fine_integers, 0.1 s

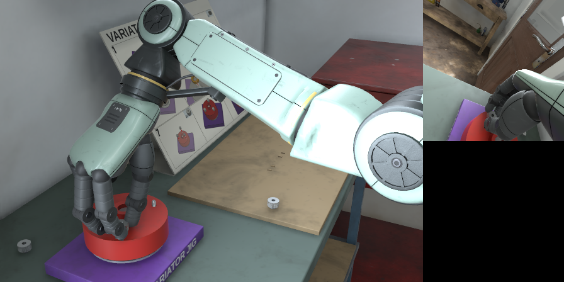R 610 24 895, 0 0 -100, 21 98 0, 9, tips 19 42 148, 30 69 149, 8 71 149, -13 52 67. Camera 238 451 1278, 44 -79 -43, -88 -48 0
60955,2402,89454,-3336,-31212,42,942,1933,4170,14831,3049,6921,14936,751,7124,14910,-1333,5152,6694

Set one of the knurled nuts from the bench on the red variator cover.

60934,2490,89248,-8857,-30102,34,0,2009,5876,14251,2901,6282,14708,723,6109,14458,-1335,5155,6686
